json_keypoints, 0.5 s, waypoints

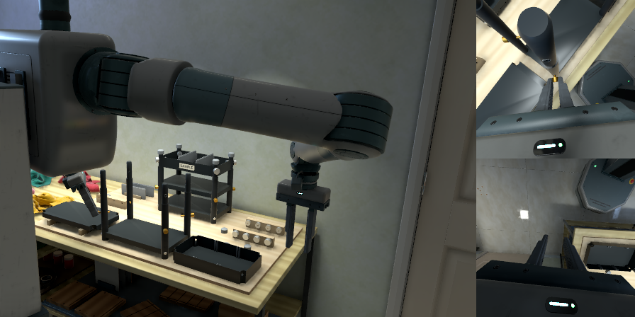R 467 -416 1017, 0 0 -100, -16 99 0, 40. L 345 371 907, 32 -20 -93, -50 -86 1, 14. Base. Camera -410 -917 1511, 75 61 -26, 64 -76 5
{"right": {"points": [467.1, -415.4, 1136.8, 472.4, -445.2, 1016.9, 462.5, -385.9, 1016.8]}, "left": {"points": [305.8, 394.0, 1017.7, 336.2, 355.8, 906.7, 353.3, 385.2, 906.5]}, "base": [0.0, 0.0, 0.000]}

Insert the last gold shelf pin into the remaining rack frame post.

{"right": {"points": [467.0, -415.4, 1136.9, 472.2, -445.3, 1016.9, 462.3, -386.0, 1016.8]}, "left": {"points": [310.7, 390.9, 1017.3, 345.4, 358.7, 906.6, 355.5, 376.0, 906.6]}}
